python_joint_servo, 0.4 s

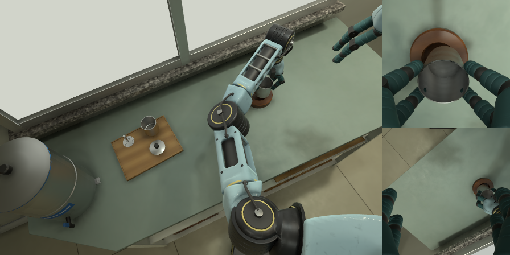R joints 131 -12 -101 32 129 -113 -42, 475 37 421, 0 0 -100, 0 100 0, 112, tips 19 -66 131, 19 66 131, -19 66 131, -19 -66 131. L joints 73 24 -58 56 -118 101 -55, 610 221 99, 0 0 -100, 17 -98 0, 46, tips 19 28 131, 19 -34 131, -19 -33 131, -19 26 131. Torso joints 652. Base. Camera 22 300 864, 41 19 -89, 22 -97 -10
right.servo_j([2.282, -0.211, -1.765, 0.557, 2.245, -1.975, -0.730])
right.gripper.move(0.112)
right.move_thumb(0.019, -0.066, 0.131)
right.move_index(0.019, 0.066, 0.131)
right.move_middle(-0.019, 0.066, 0.131)
right.move_ring(-0.019, -0.066, 0.131)
left.servo_j([1.273, 0.414, -1.012, 0.975, -2.053, 1.758, -0.960])
left.gripper.move(0.046)
left.move_thumb(0.019, 0.028, 0.131)
left.move_index(0.019, -0.034, 0.131)
left.move_middle(-0.019, -0.033, 0.131)
left.move_ring(-0.019, 0.026, 0.131)
torso.move(0.652)
base.move(0.000, 0.000, 0.000)

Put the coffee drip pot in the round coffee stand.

right.servo_j([2.282, -0.210, -1.765, 0.558, 2.246, -1.974, -0.729])
left.servo_j([1.254, 0.441, -1.012, 0.992, -2.050, 1.745, -0.969])
left.gripper.move(0.031)
left.move_thumb(0.019, 0.024, 0.130)
left.move_index(0.019, -0.026, 0.130)
left.move_middle(-0.019, -0.025, 0.130)
left.move_ring(-0.019, 0.019, 0.129)
